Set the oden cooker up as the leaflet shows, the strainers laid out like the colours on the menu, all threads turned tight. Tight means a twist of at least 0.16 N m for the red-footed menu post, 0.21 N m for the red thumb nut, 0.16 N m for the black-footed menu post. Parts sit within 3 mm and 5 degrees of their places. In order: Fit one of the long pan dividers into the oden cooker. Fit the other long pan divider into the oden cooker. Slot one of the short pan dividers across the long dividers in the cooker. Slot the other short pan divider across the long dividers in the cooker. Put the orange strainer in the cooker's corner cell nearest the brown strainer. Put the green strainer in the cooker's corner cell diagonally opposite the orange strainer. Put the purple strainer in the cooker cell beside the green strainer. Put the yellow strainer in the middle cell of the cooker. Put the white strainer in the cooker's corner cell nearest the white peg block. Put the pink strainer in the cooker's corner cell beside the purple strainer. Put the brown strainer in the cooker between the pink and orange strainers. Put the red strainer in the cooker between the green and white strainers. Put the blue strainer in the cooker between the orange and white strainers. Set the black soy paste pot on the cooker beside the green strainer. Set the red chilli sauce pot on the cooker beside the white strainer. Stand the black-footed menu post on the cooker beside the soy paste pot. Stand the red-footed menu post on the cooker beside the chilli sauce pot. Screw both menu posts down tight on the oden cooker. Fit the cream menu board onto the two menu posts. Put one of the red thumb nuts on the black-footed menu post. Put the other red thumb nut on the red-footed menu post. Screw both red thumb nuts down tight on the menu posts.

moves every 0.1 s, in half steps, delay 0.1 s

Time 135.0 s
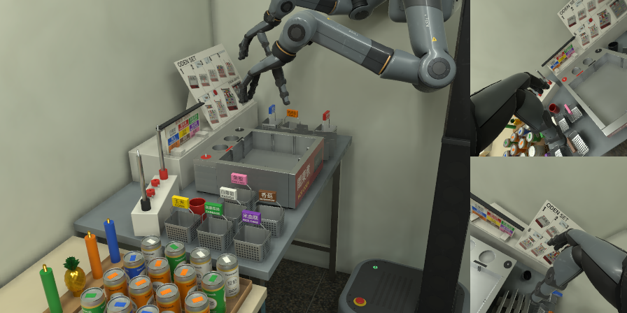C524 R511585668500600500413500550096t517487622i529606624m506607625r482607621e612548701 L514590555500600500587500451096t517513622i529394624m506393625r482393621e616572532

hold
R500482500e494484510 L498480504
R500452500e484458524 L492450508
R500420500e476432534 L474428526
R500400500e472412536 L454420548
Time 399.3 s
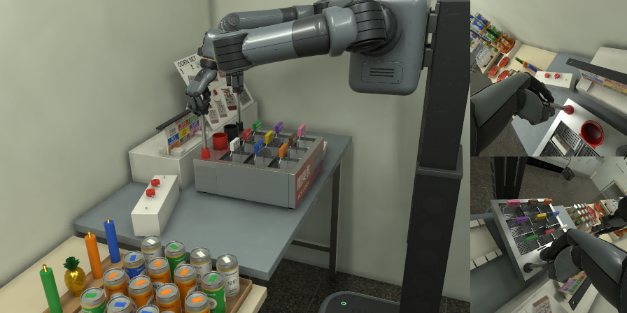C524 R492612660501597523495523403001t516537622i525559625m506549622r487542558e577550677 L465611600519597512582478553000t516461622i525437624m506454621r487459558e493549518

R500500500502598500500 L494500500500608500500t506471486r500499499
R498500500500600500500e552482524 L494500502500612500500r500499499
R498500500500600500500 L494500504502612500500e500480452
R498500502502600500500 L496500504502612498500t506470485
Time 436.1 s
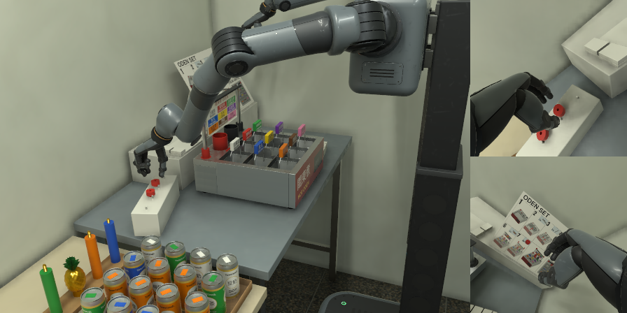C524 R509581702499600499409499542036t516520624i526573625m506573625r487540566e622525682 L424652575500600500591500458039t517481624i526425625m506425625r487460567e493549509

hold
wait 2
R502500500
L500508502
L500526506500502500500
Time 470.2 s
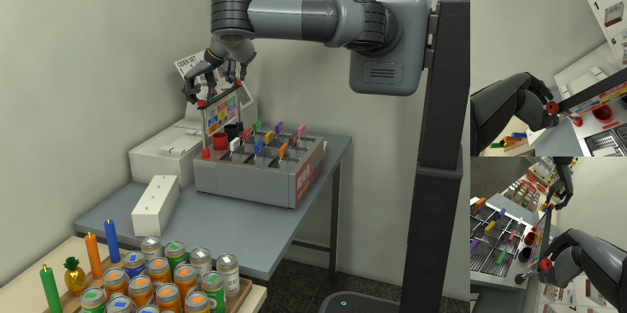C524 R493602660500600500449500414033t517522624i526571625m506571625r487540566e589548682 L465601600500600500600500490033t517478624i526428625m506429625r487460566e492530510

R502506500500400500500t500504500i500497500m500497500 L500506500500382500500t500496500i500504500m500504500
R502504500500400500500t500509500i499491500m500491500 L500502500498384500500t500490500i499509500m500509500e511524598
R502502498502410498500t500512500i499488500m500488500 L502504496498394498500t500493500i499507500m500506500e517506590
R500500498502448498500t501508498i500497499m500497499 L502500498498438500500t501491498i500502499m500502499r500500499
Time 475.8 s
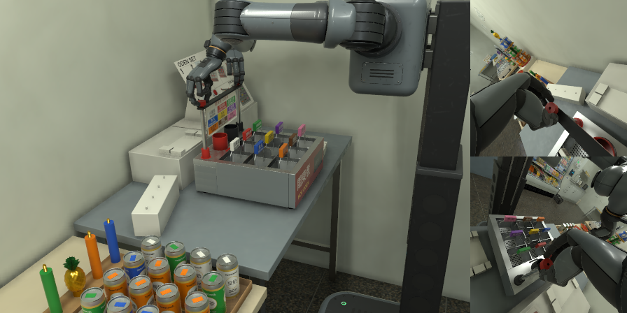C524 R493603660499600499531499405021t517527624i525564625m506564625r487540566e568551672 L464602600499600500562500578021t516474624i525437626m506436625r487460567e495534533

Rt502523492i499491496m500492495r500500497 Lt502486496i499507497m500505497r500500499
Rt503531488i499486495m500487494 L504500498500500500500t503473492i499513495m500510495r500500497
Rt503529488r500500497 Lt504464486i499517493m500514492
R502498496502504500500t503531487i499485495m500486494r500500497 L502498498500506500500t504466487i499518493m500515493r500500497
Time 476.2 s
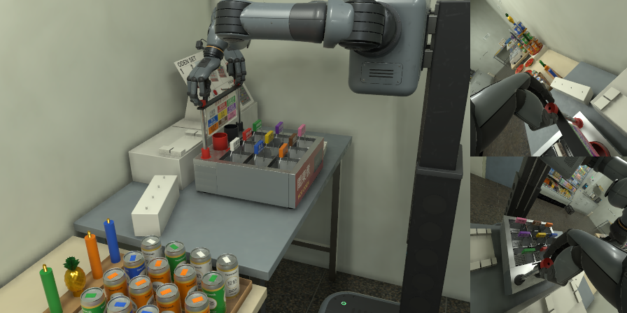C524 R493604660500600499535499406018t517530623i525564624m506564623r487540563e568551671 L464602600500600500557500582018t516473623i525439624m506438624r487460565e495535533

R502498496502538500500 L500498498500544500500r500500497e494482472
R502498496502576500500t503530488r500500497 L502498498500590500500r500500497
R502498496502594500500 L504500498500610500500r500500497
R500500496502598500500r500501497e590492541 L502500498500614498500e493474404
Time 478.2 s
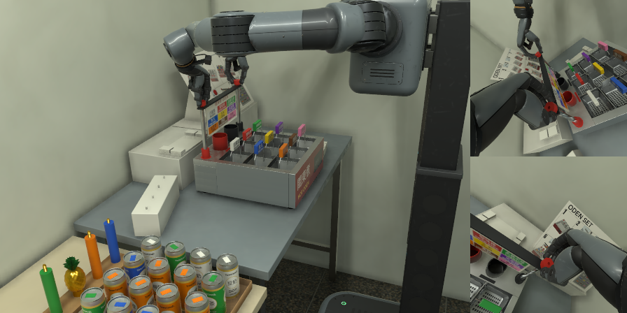C524 R492603659500600499419500558017t517530623i525563624m506564623r487542557e595554682 L465602599499600500451500413017t515471623i525437625m506437625r487458557e492542506

R502502506502600498500t502515496i499494498m500494498e422542468 L500500496498616498500t502485496i499509497m500508497
R502502506502600498500t499500500i500500499m500501500r500499500 L500500496498618498500t501500500i500499500m500501500r500501500
R502502504502574498500t499500500i500501500r500499501 L502500496498588500500t500501500m500499500r500501501
R504502502502532498500t500500499i500502500m500502500 L502500498498538500500t500501500i500498500m500499500
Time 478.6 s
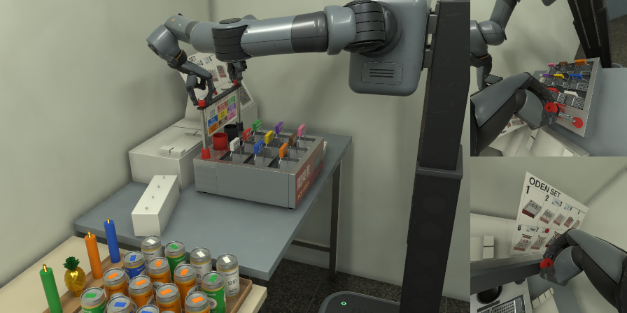C524 R492603659499600499477500597021t517527624i525564623m506565624r486542556e580562675 L465602599500600501402501479020t515473624i525436625m506436625r487458557e494545531

R504500500500482498500t501501499i500503500m500503500 L502498498498478500500t500501500i500498500m500498500e496494476
R502498500500436498500t500499499i500504500m500504500 L502496500500422502500t500502500i500497500m500497500
R502494500500410498500t500496500i501506501m500505501r500499504e572464538 L502494500500392502500t501506499i501493500m500493499r500501504e483492372
R502492498500402498500t500496500i500504501r500498506 L502492500502384498500t501504500m500494499r500501505
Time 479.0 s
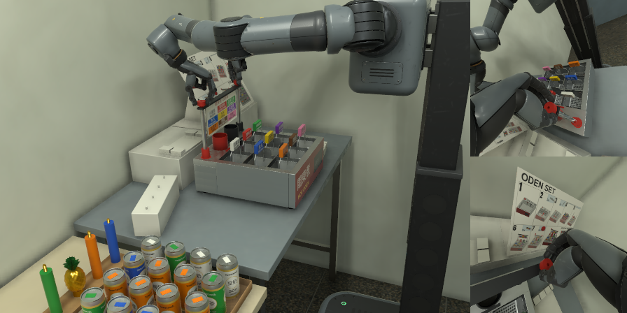C524 R492603660500600500455500589027t517524623i525568624m506568624r487542557e588558680 L465602599499600499412499452026t515475624i525433625m506432625r487458557e492544517

R502494500498404500500r500498506 L504492502502386498500m500497500r500501505
R502498500498410500500t500499500m500501500r500500505e542482510 L504494504502394500500r500501505e509454408
R500500500498418500500e548464512 L502496504504404500500m500501500r500501504e514422440
R500500502498432502500t500501500r500500502 L500498502504420500500r500500503e514414468
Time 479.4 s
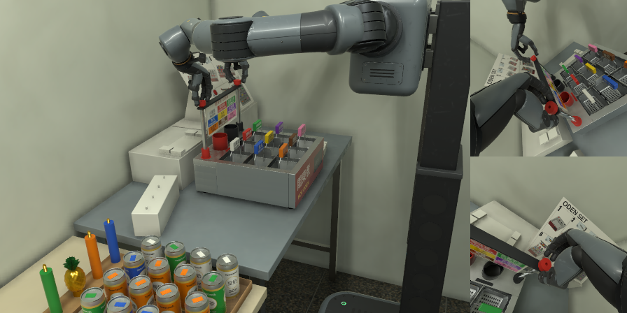C524 R492602659501600501408501540033t517521623i526571625m506571624r487540565e601551684 L465601599499600498475498403034t516479624i526428625m506428625r487460564e494534497

R500498502498440502500 L500498500504430500500
R500498500498444500500r500500501 L502498500504434498500
R500498498498444500500 L504500500502434498500
R500498498498442500500e494472502 L504500502502432500500
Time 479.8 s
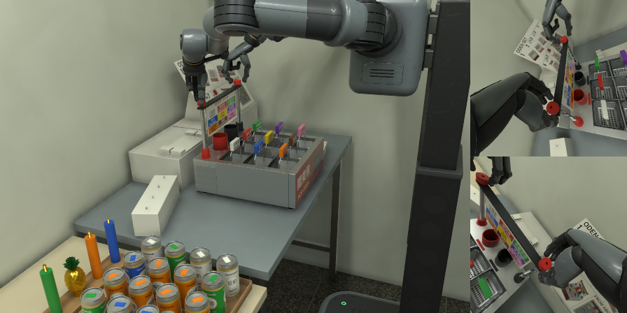C524 R493602660500600500400500496033t517522623i526571625m506571624r487540566e604546685 L465601599500600499529499404034t516479624i526428625m506428625r487460566e496524494

R500500498498442500500 L502500504502430500500e496516504
R500498502500438500500e482494498 L500500502500424500500
R500500500500426500500 L500500502500414500500
R502502498498416500500 L498502502500402500500e486516552
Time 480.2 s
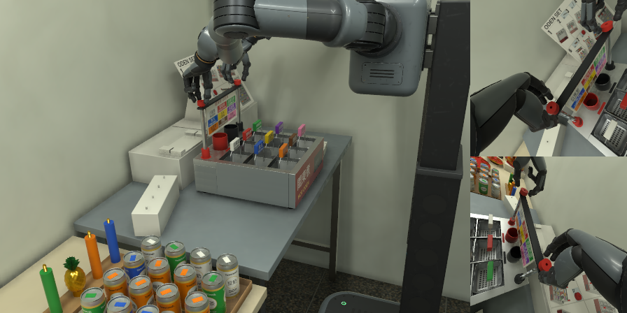C524 R493602660500600501413501451033t517522623i526571625m506571624r487540567e600544684 L465601599500600499575499434034t516479624i526428625m506428625r487460566e494528497

R500496500498408500500 L498500502500392500500
R500500500498404500500 L498502502498388500500e491508594
R500504498498400500500 L498506500498382500500
R500504500500402500500t500502500i500497500m500498500 L498504500498384502500t501497500i500504500m500503500
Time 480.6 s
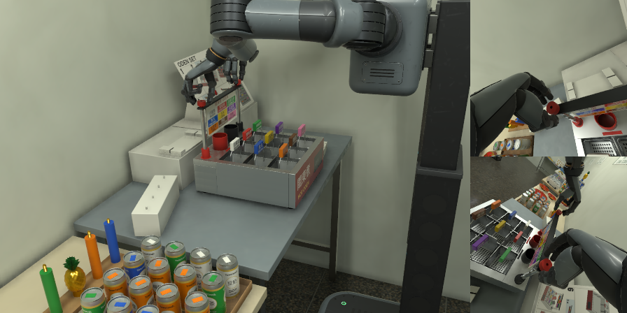C524 R493603660499600500464500407033t517522623i526571625m506571624r487540567e584550680 L464601600500600501599499511034t516479624i526428625m506428625r487460566e492531515

R502502500502402500500t500507500i499492500m500492500 L500504500498384500500t501491500i499509500m500508500e509528596
R502502498502408498500t500511500i499489500m500488500 L504504498498392500500t500488500i499512500m500512500e517508594
R502502498502442498500t500510500i500495500m500495500 L504502498498430500500t501496499i500501499m500500499e516488560
R502502500502480498500t500499500 Lt502488496i500502498m500501498r500500498
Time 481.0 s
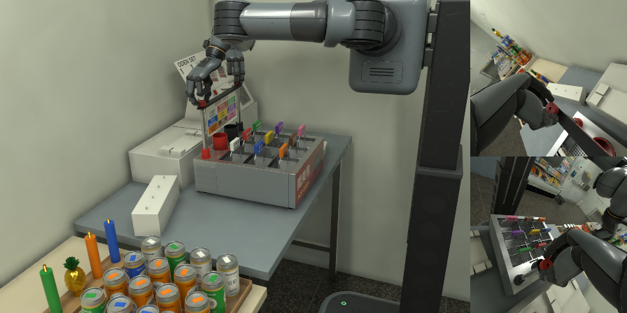C524 R493603660499600499531499405020t517526624i525563625m506563625r487540567e568551672 L464602600499600500561500579021t516474624i525437625m506436625r487460566e495533533

Rt500512497i500495498m500496498r500500499 Lt504476491i499508496m500506495r500500497
R500502498t502524492i499488496m500489495r500500497 Lt504470488i499513495m500511495r500500497
R500502498502506498500t503533487i499484494m500484493 L498498496500508500500r500500497
R500500498502542500500t503531487r500500497 L498498496500548498500t504470489i499516495m500512496r500500497
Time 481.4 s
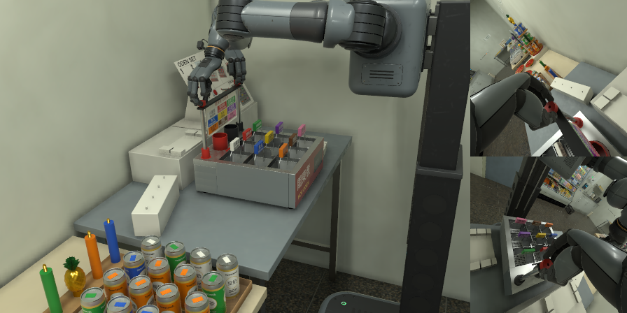C524 R493603660500600500534500406018t517528623i525562624m506564624r487541565e568551671 L465602600500600500558501581018t517471623i525436624m506436622r487460563e495533533

R500500496502578500500t504532487i499483494m500483493r500500497e572498542 L498498496500592498500r500500497
R502502496502594500500r500500497 L500498496502614500500r500500497
R500502496500600500500r500500497 L500500498502620498500t504470488
R498502498500600500500e590480533 L500500498500618498500m500512495r500499498e501478400
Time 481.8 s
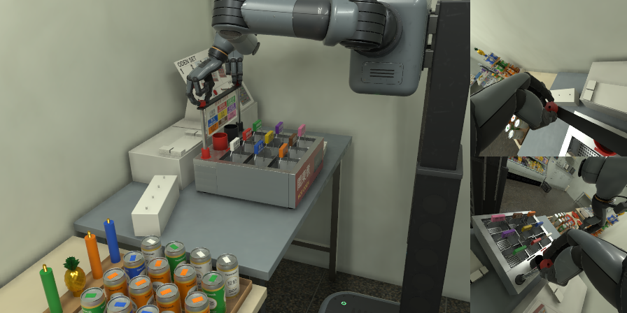C524 R493603660500600501478501402017t516529623i525561624m506563624r487541561e585550680 L465602600500600500596500527018t516471623i525436624m506437623r487460559e493529516

R498502498500598500500i499484494r500501497 L500500498500616500500
R498504500502594500500 L502500498500614500500
R498504500502588500500 L502500496502606498500r500499498e514488432
R498504502500578500500r500501499 L500500498502592498500
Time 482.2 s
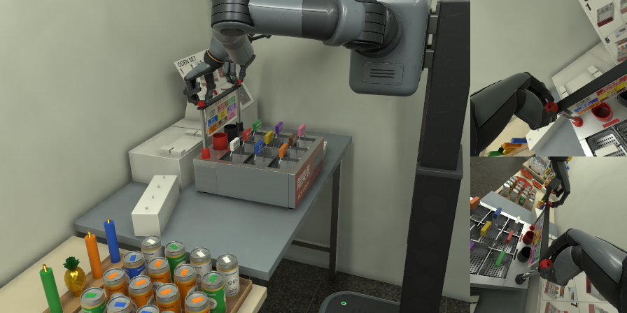C524 R493603659501600501419501441017t516528623i525561624m506563624r487541558e600544684 L465602600500600499584500446018t516470623i525436624m506436623r487459558e494525498

R498504502500564502500e526502502 L502500498502578500500e510472482
R498504500502556502500e516530500 L502500498502570500500
R498504502502554500500e510542498 L500498498500564500500
R498504502502552500500 L498498498500560500500
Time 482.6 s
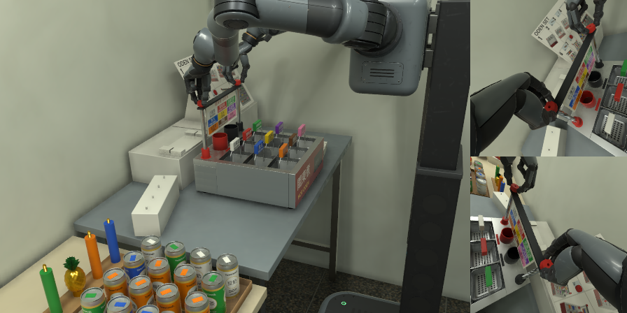C524 R492603659500600500401500485017t516528623i525561624m506563624r487542557e604548685 L465602600500600500540500409018t516470623i525435624m506436624r486458556e496519497

R498504502502550500500 L500498498500556500500e494522502
R498504502502548500500 L500498500500556500500e488560492
R498504504502550498500 L500500500500560498500t504476491i499515495m500512495r500499500e486578498
R500504504502562498500 L502500500500574500500t504478492i499513495m500511495e486598512
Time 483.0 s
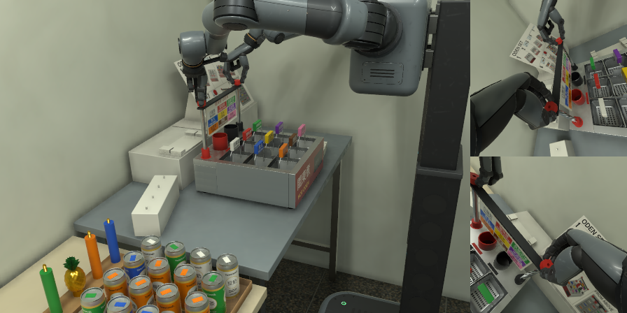C524 R492603659500600500402500522017t516528623i525561624m506563624r487542557e602552684 L465602599500600500498500400018t516470623i525435624m506436624r486458556e494529497

R500504504502576500500 L502500500500590500500t504475491i499515495m500512495
R500504504502588500500 L502500498498602500500t505471489i499516495m500514494
R500504504500594498500t505531488i499486495m500485493e426532474 L502500498498612500500t504473490i499515495m500513494
R500504504502598498500t502515496i499493498m500493497 L502500498498618500500t502486496i499507498m500506498
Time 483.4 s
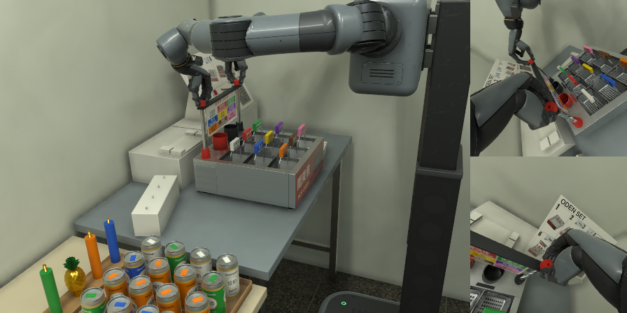C524 R492603659500600499431500572017t516528623i525561624m506563624r487542557e591559680 L465602599500600501434500425018t515470623i525436624m506436623r486457556e492543512

R502504504502598498500t500499500i500501500m500500501e418528460 L502500496498618502500t501500500i500499500m500500501
R502504502502574498500m500501500 L504498496498586502500t501500500i500498500m500499500
R502504500502534498500t500499500i500502500m500502500 L502498496496538500500t501500500i500497500m500498500
R502500500502482498500t501500500i500502500m500502500 L500498498498480502500t501500499i500497500m500497499
